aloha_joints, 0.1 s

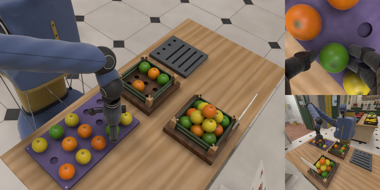R joints 133 20 -122 112 -61 31 33, 676 -26 29, 0 0 -100, -83 56 0, 57, tips 0 -40 176, 15 39 178, -15 39 178. Torso joints 391. Base. Camera 1122 -370 945, -43 47 -77, 67 74 8
[2.320, 0.345, -2.121, 1.960, -1.061, 0.544, 0.583, 0.37, 0.000, -0.040, 0.176, 0.015, 0.039, 0.178, -0.015, 0.039, 0.178, 0.391, 0.000, 0.000, 0.000]

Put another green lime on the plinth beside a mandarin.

[2.321, 0.345, -2.121, 1.961, -1.061, 0.544, 0.583, 0.31, 0.000, -0.036, 0.176, 0.015, 0.034, 0.178, -0.015, 0.034, 0.178, 0.391, 0.000, 0.000, 0.000]
